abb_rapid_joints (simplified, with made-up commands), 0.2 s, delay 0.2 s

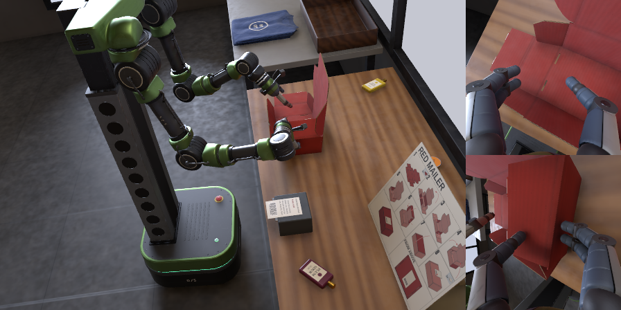R joints 14 10 95 82 -103 84, 553 -132 90, 24 62 -74, 22 -78 -58, 55, tips 0 -37 145, 12 36 146, -12 35 147. L joints -22 1 122 5 -79 121, 539 99 106, 47 33 -82, 39 -91 -14, 72, tips 0 45 145, 12 -44 147, -12 -44 146. Torso joints 558. Base. Camera 518 -1466 1235, -11 74 -67, 99 2 -15
T_ROB_R: MoveAbsJ [13.6,10.4,95.5,82.0,-103.3,84.4], v10, fine, tool0;
T_ROB_R: g_MoveTo 55.2;
T_ROB_R: Set_thumb [0.0,-36.9,145.3];
T_ROB_R: Set_index [11.5,35.7,146.5];
T_ROB_R: Set_middle [-11.5,35.2,146.6];
T_ROB_L: MoveAbsJ [-22.0,0.6,122.3,4.7,-78.8,121.2], v10, fine, tool0;
T_ROB_L: g_MoveTo 72.2;
T_ROB_L: Set_thumb [0.0,45.4,145.4];
T_ROB_L: Set_index [11.5,-43.9,146.5];
T_ROB_L: Set_middle [-11.5,-43.8,146.4];
Set_torso [558.0];
Set_base [0.0,0.0,0.0];

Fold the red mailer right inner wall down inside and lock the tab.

T_ROB_R: MoveAbsJ [13.7,10.4,95.4,81.9,-103.4,84.2], v10, fine, tool0;
T_ROB_R: g_MoveTo 52.7;
T_ROB_R: Set_thumb [0.0,-34.4,144.8];
T_ROB_R: Set_index [11.5,35.3,146.6];
T_ROB_R: Set_middle [-11.5,35.5,146.7];
T_ROB_L: MoveAbsJ [-26.0,7.8,118.0,-3.5,-88.9,143.1], v200, fine, tool0;
T_ROB_L: g_MoveTo 72.8;
T_ROB_L: Set_thumb [0.0,45.7,145.4];
T_ROB_L: Set_index [11.5,-44.2,146.5];
T_ROB_L: Set_middle [-11.5,-44.0,146.6];
Set_base [0.0,-0.2,0.0];
